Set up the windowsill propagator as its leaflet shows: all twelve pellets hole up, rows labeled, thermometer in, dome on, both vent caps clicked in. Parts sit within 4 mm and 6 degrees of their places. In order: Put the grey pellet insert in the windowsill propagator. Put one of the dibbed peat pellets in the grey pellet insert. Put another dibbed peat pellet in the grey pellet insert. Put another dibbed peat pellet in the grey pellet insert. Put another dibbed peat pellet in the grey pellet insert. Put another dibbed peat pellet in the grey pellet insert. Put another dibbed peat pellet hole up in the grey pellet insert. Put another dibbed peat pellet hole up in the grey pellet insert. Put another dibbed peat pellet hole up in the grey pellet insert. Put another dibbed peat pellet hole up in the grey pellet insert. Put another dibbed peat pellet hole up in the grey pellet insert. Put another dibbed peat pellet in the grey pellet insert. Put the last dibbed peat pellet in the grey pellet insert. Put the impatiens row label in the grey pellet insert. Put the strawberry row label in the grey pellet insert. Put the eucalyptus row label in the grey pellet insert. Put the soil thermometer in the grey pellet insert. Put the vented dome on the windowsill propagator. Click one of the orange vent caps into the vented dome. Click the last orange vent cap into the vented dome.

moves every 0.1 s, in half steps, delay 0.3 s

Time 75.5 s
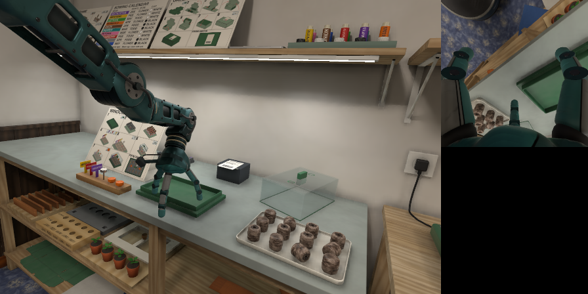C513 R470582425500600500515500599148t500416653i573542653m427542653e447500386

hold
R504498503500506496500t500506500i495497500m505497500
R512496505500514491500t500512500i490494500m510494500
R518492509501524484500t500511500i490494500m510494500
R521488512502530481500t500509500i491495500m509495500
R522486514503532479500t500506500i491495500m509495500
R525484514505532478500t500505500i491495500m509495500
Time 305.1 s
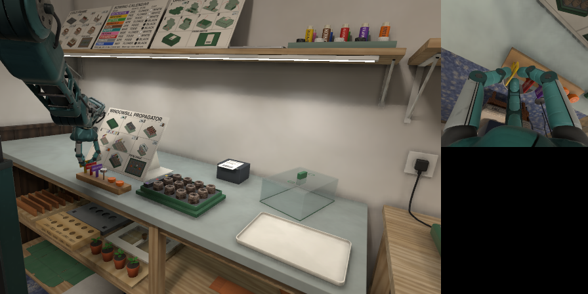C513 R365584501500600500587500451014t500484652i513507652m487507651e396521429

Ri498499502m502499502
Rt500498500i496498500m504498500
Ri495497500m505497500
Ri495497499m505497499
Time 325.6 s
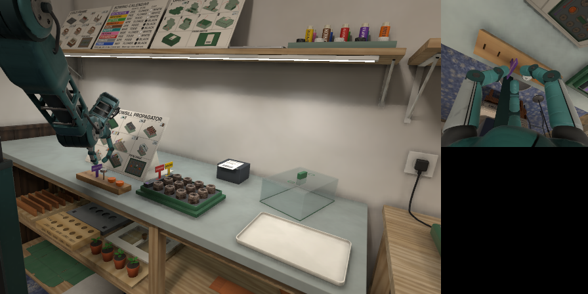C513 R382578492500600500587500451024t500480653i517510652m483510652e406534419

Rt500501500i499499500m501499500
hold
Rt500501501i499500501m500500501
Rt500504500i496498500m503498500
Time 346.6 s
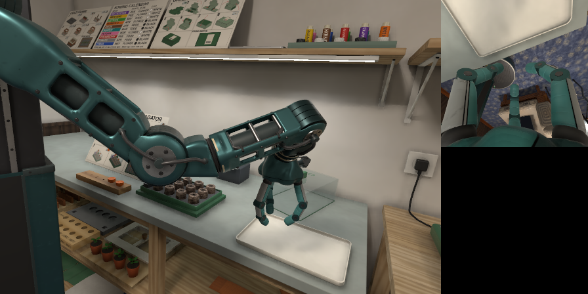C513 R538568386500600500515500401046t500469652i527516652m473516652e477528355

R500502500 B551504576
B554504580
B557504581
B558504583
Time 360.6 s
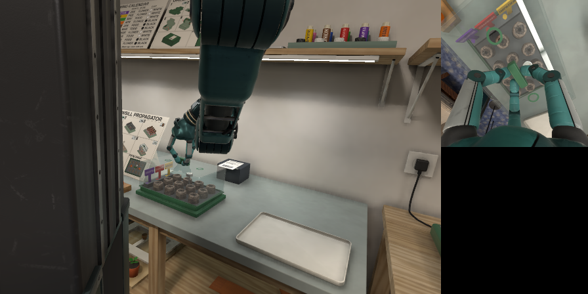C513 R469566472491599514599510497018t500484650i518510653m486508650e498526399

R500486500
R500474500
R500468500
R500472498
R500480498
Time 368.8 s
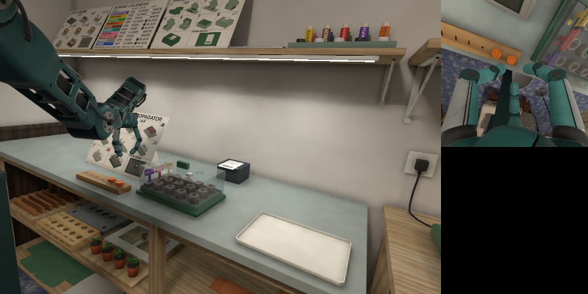C513 R414563479500600500578500437037t500473652i523513652m477513653e423524404

hold
R489518502 B500500500
R480540505
R466560507500502500500
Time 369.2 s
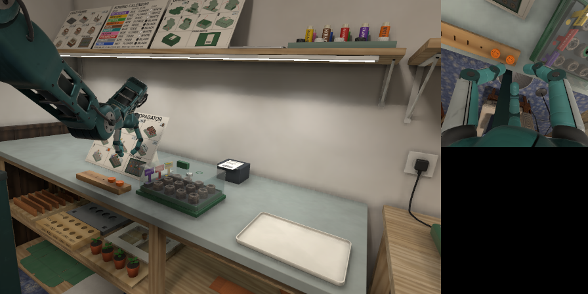C513 R415563478500600500578500437037t500473652i523513652m477513653e423524404

R457570509
R456574510500502500500
R458570511500502500500
R467556508
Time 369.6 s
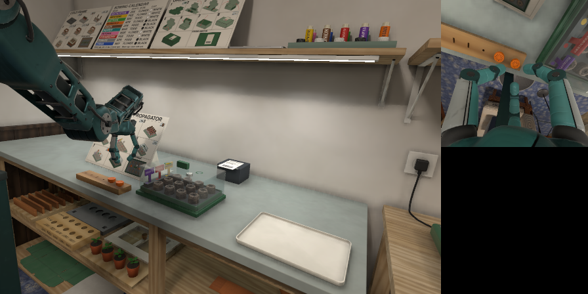C513 R410572480500600500577500436037t500473652i523513652m477513653e421525403

R476540503
R489520502503502500500
R496506501
hold
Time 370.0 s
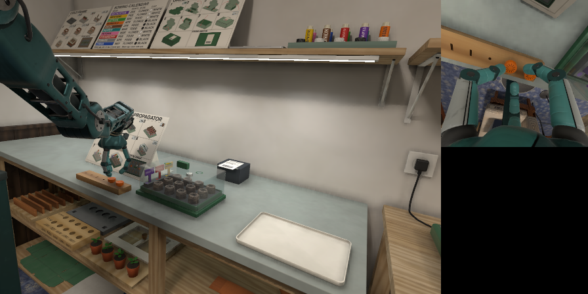C513 R402585481500600499576499436037t500473652i523513652m477513653e416524404

R500500500
hold
hold
hold
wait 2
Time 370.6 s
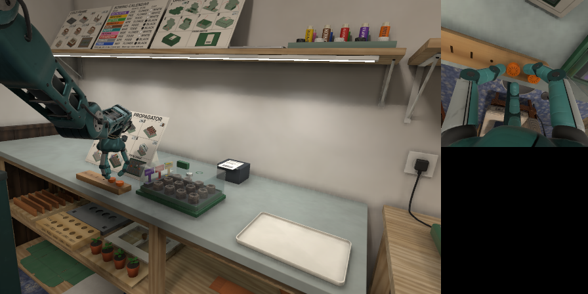C513 R401587482500600500576500435037t500473652i523513652m477513653e416524404

R497500500
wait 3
R500508500
R497518500499500501500t500502500i499499500m501499500
R497522500t500502499i497498499m504497498
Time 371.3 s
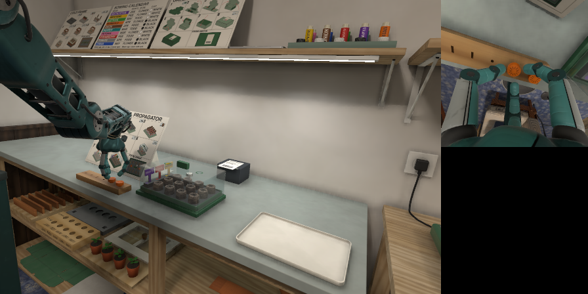C513 R400587482500600500576500435037t500473652i523513652m477513653e415524404

R499518501t500501500i499499500m501499500
R500510500t500502500i497498499m504498499
Rt500500501i500500501m499501501
hold
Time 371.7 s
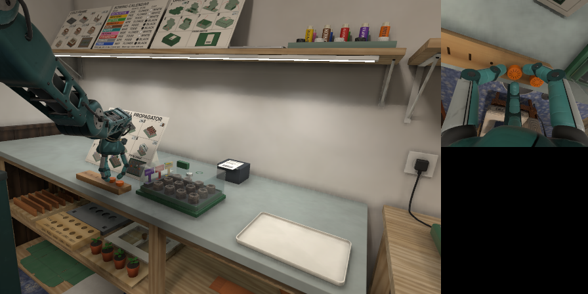C513 R400590482500600500576500435033t500475652i522513652m479512652e415522405

Rt500502500i499500500m501499500
Rt500505500i496498500m504498500
Rt500505500i495497500
Rt500505500m504498500
Rt500501499i498499499m502499499
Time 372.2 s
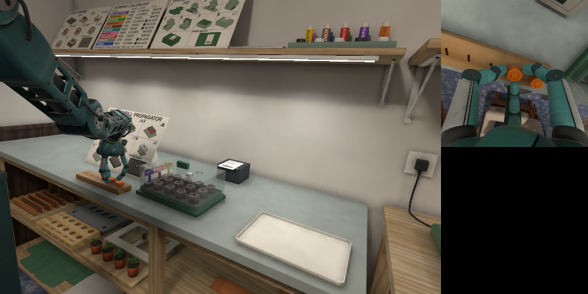C513 R400591482500600500576500435033t500475652i521512653m479512653e415522405

Rt500504498i494497497m506496497
Rt500508496i490494494m510494494
Rt500509496i489494494m511494494
Ri490494495m510494495
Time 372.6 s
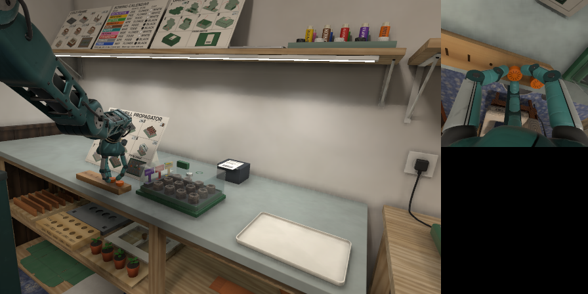C513 R400591482500600500576500435026t500479653i519511653m482511653e415522405

hold
hold
R500474500
R500444500
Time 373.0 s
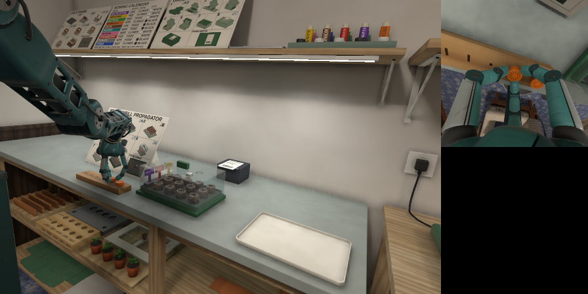C513 R400591482500600500576500435024t500480652i518510652m483510652e415522405

R500416500
R504404499
R523406498
R548418497
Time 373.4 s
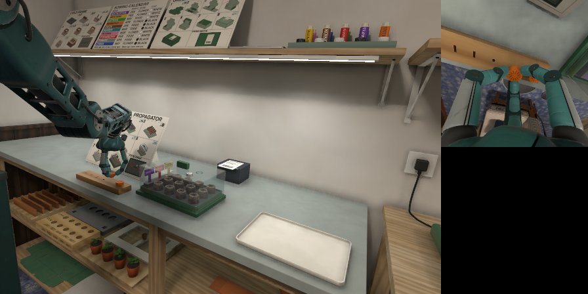C513 R400584482500600500576500435024t500480652i518510652m483510652e415523404

R577448495
R598478495
R608496494
R608500494500502500500
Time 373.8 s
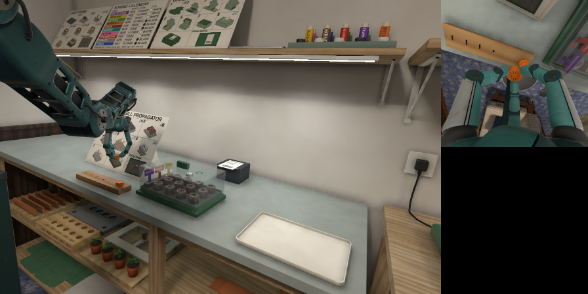C513 R406566481500600500576500435024t500480652i518510652m483510652e418523405

R608500494
R607500493499502499500
R607498493
R599500494
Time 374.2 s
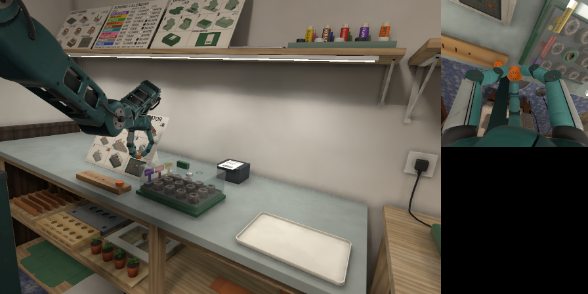C513 R428565480500600500575500434024t500480652i518510652m483510652e429521405

R580506496
R554514497500502500500
R526510498
R507504499
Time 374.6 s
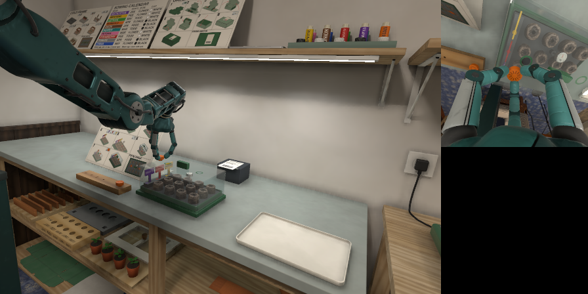C513 R447564479500600499575500434024t500480652i518510652m483510652e440516406

hold
hold
hold
hold
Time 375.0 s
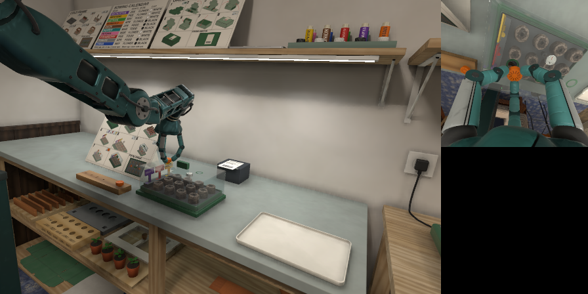C513 R455566479500600499575500433024t500480652i518510652m483510652e444514406

hold
R498500513
R495502521
R496504517
R500508506
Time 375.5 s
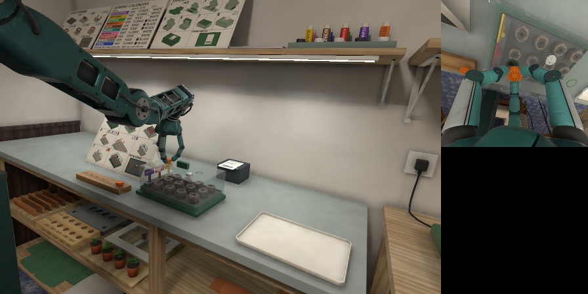C513 R455566479500600499575500433024t500480652i518510652m483510652e444514406

R500508500
R499508499
R499506499
hold
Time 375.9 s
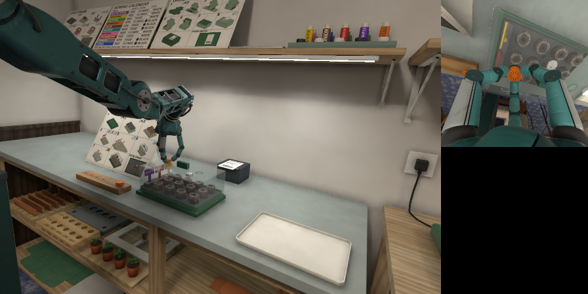C513 R454568482500600499575499433024t500480652i518510652m483510652e444509408

hold
Rt500506498i493495497m507496497
Rt500502499i497498499m502498499
Rt500499500i501500500m499500500
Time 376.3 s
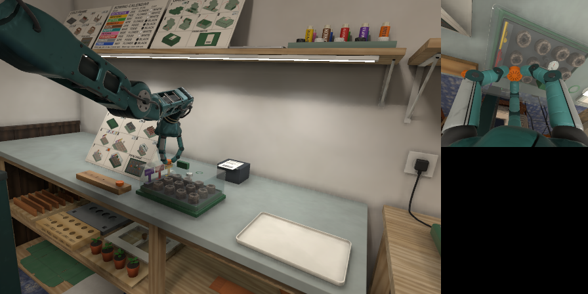C513 R454569481500600499575500433024t500480652i518510652m483510652e444509408

Rt500499500i501501500
Rt500498500i502501500m499501500
Rt500498500i502501500m498501500
Rt500497500i502501500m497502500
Ri502501500
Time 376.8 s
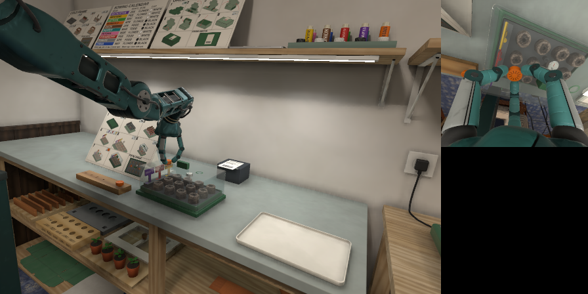C513 R454569481500600499575500433028t500478652i520511652m482511652e444509408

Rt500498500i502501500m497502500
hold
Rt500499500
R500492500t500499500
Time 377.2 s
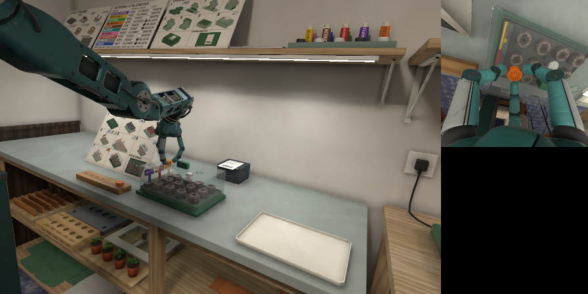C513 R454569481500600499575500433033t500475652i521512652m479512652e444509408

R500486500t500502500i498499500m502499500
R500484500t500505500i496498500m504498500
R500488500
R500492500t500505500i496498500m504498500
R500496500t500501500i499499500m501500500
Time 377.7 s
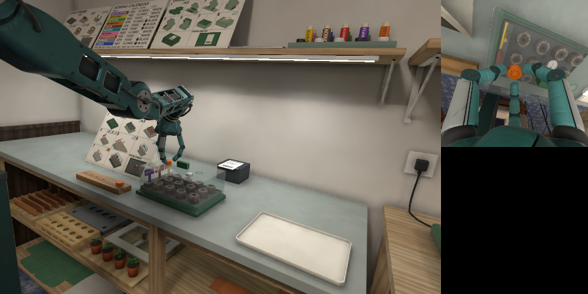C513 R454567482500600499575500433034t500475652i522513652m478513652e444509408

Rt500508497i489494495m510494496
Rt500502500i498499500m501499500
Rt500503501i497498501m503499501
Rt500501501i500500502m500500502
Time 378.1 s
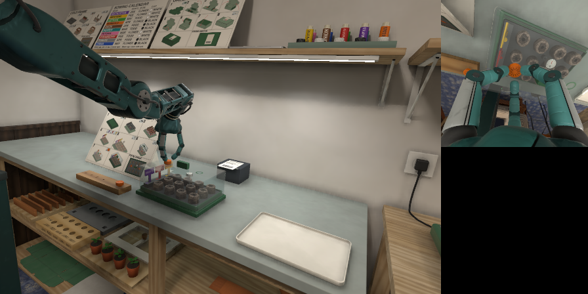C513 R454566482500600500575500433025t500480652i518510652m481511652e444509408

Rt500503501i498499501m502499501
Rt500505498i493496497m507496497
Rt500515493i481489489m518489489
R500500500t500502499i497498499m503498499
R500502500t500506497i492496496m508496496
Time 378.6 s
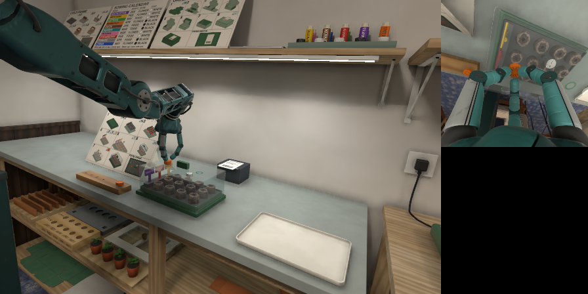C513 R454566482500600499575500433016t500484652i514508652m485508652e444509408

R500504500t500495503i506504504m495503504
R500506500
R500506500
Rt500498501
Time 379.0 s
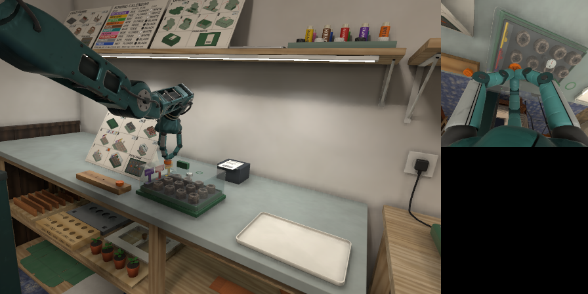C513 R454566482500600499575500433001t500490650i507504650m492504649e444509408

Rt500498501
Rt500497501i503502501m498501501
hold
Rm497501501
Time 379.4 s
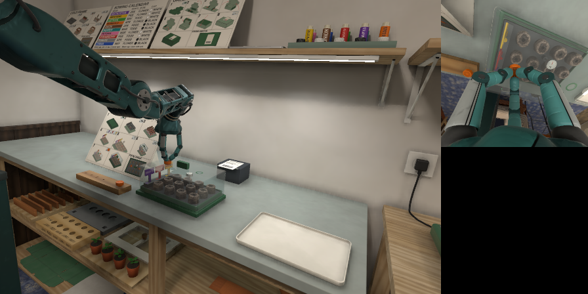C513 R454566482500600500575500433008t500488652i510506652m489506652e444509408

Rt500500499i503502501
R500504500t500501500
R500508500m497502501
R499512499
R499518499
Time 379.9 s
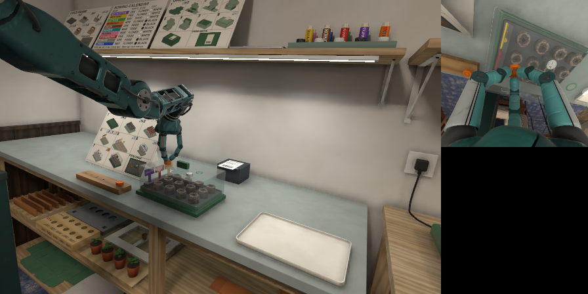C513 R454566482500600500575500433011t500485653i511507652m489506652e444509408

R499520499
R499520499
Ri503502502
Rm497502502
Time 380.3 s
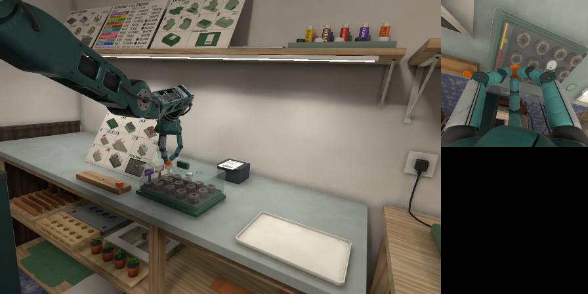C513 R454567482500600500575500433011t500486653i512507652m488507652e444509408

hold
Ri503502503m497502503
hold
R500518500
R499508499
R499498499t500497500i506503503m494503503
R499498499t500492500i512507502m488507502
R501498499t500490500i515509501m485509501
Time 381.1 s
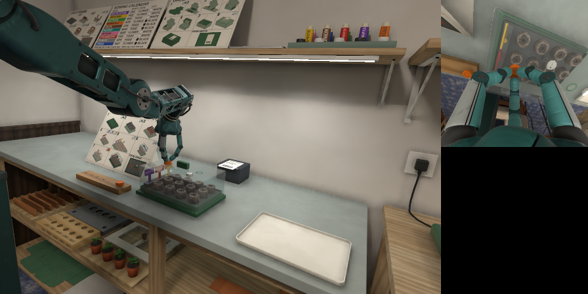C513 R454567482500600500575500433011t500486653i512507652m488507652e444508409

Ri509505499m492505499
Ri501501498m499501498
hold
R499502501i497498499m503498499
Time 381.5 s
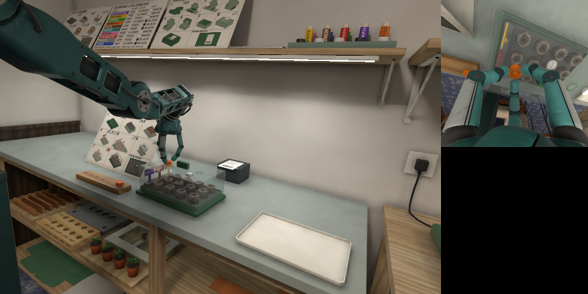C513 R454567482500600499575499433030t500479653i521512654m479512654e444509408

R499510501
R500518500
R501514499
hold
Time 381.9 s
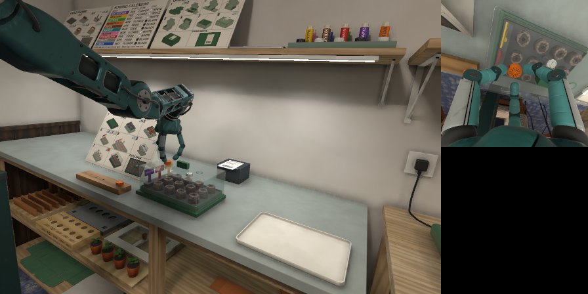C513 R454566482500600500575500433035t500476653i523513653m477513653e444509408

R500500500
hold
Rt500504500i498499500m502499500
Ri496498500m504498500
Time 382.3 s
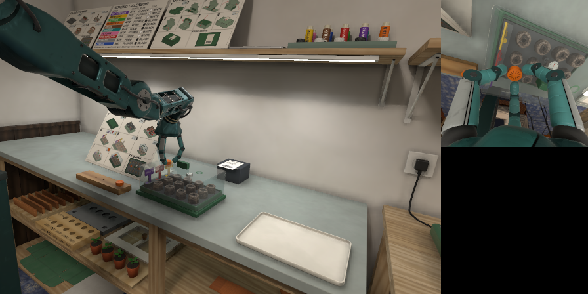C513 R454569482500600500575500433033t500476653i522512652m479512652e444509408

Rt500502500i498499500m502499500
Rt500502499i498499499m502499499
hold
R500494500
R500490500
R500490500
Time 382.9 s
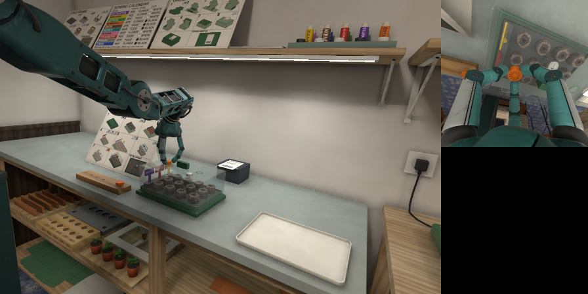C513 R454569482500600499575500433027t500479653i519511652m481511652e444509408

hold
hold
Rt500500501i500500501m500500501
Rt500501500
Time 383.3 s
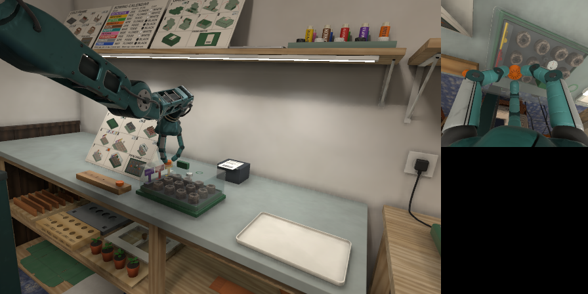C513 R454567482500600500575500433025t500480652i519511652m482511652e444509408

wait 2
R493484498t500496500i502501500m498501500
R482472495t500492500i505503500m495503500
R451476490
R420492483
R398500482
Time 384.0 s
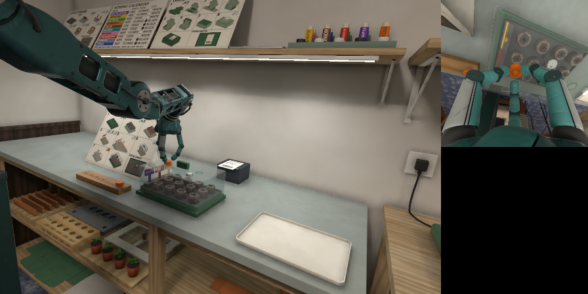C513 R453565482500600500575500433027t500479652i519511652m481511652e444509408

R392502482
R389502482
R392506482
R405526484
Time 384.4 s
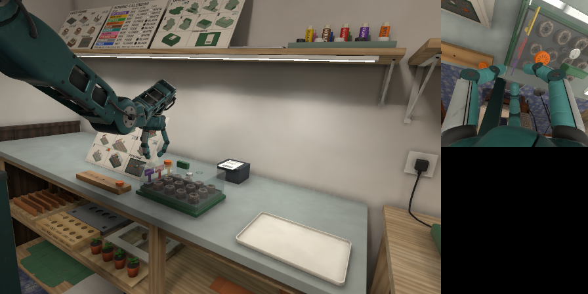C513 R437563479500600500575500433038t500473652i524514653m477513653e436519405

R423554486
R454580491
R482592495
R499584499501500501500
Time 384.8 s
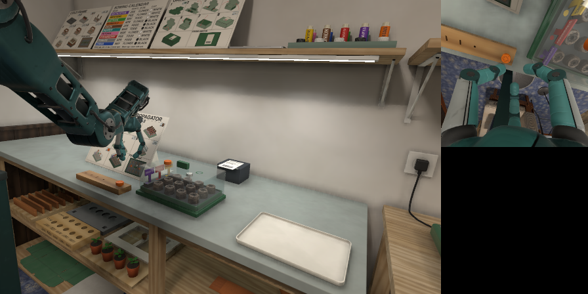C513 R416567475500600500575499433038t500473652i524514653m477514653e424527401

R500564500
R501534501
hold
hold
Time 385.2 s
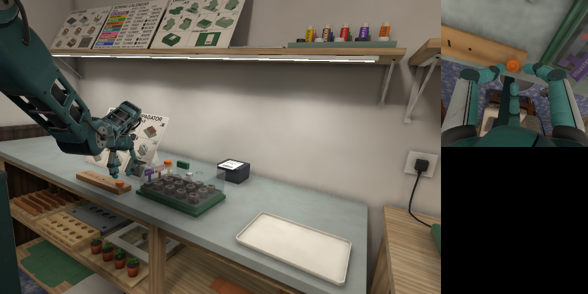C513 R411584474500600499575500433038t500473652i524514653m477514653e421532397

hold
hold
R499508501
R494516503t500502500i498499500m501499500
R494520503i496498499m504498499
